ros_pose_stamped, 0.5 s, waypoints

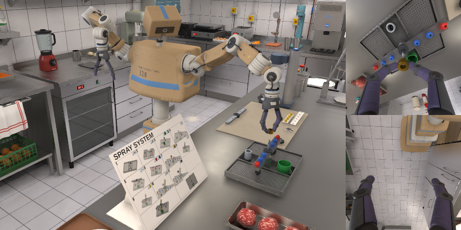R 287 -192 290, 0 0 -100, 0 100 0, 126, tips 0 -74 146, 0 74 147. L 234 766 199, 8 12 -99, -86 51 0, 20, tips 0 18 145, 0 -18 146. Base. Camera 1444 1077 774, -76 -52 -40, -57 82 1
right_pose: {position: {x: 0.2871, y: -0.1924, z: 0.2895}, orientation: {x: -0.001, y: -1.000, z: 0.000, w: 0.001}}
right_gripper: {position: 0.1261}
right_thumb: {thumb_x: 0.0000, thumb_y: -0.0744, thumb_z: 0.1461}
right_index: {index_x: 0.0000, index_y: 0.0736, index_z: 0.1467}
left_pose: {position: {x: 0.2345, y: 0.7661, z: 0.1990}, orientation: {x: -0.494, y: 0.866, z: 0.034, w: 0.063}}
left_gripper: {position: 0.0202}
left_thumb: {thumb_x: 0.0000, thumb_y: 0.0184, thumb_z: 0.1454}
left_index: {index_x: 0.0000, index_y: -0.0184, index_z: 0.1463}
base: {forward: 0.0000, left: 0.0000, turn_left: 0.000}

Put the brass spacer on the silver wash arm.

right_pose: {position: {x: 0.2880, y: -0.1920, z: 0.2893}, orientation: {x: -0.001, y: -1.000, z: 0.000, w: 0.001}}
left_pose: {position: {x: 0.2364, y: 0.7693, z: 0.1734}, orientation: {x: -0.494, y: 0.866, z: 0.034, w: 0.063}}
left_gripper: {position: 0.0056}
left_thumb: {thumb_x: 0.0000, thumb_y: 0.0105, thumb_z: 0.1424}
left_index: {index_x: 0.0000, index_y: -0.0055, index_z: 0.1419}
base: {forward: -0.0001, left: 0.0000, turn_left: 0.000}
